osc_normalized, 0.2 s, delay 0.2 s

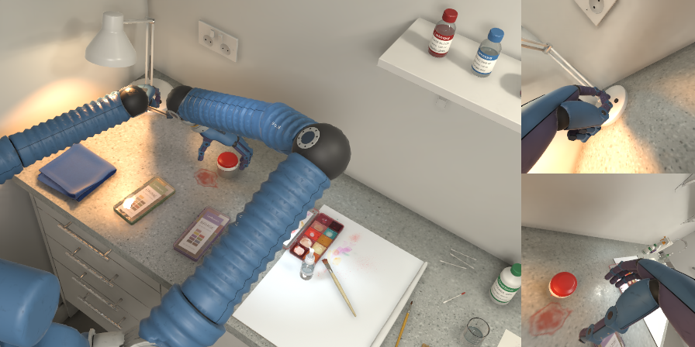R 666 -480 132, 1 -1 -100, -22 -97 0, 100, tips 15 -16 142, 23 98 142, 6 99 142, -10 99 138. L 922 -295 69, 21 -5 -98, -96 20 -22, 0, tips 35 -90 107, 29 -118 142, 5 -31 68, -9 -29 61. Camera -498 -290 1410, 64 -17 -75, -17 -98 8

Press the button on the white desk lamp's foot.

[0.001, 0.001, 0.000, 0.000, 0.000, 0.000, -0.71, 0.000, 0.000, 0.000, 0.000, 0.000, 0.000, 0.000, 0.000, 0.000, 0.000, 0.000, 0.000, -0.086, 0.004, 0.014, 0.000, 0.000, 0.000, 1.00, 0.000, 0.000, 0.000, 0.000, 0.000, 0.000, 0.000, 0.000, 0.000, 0.000, 0.000, 0.000]
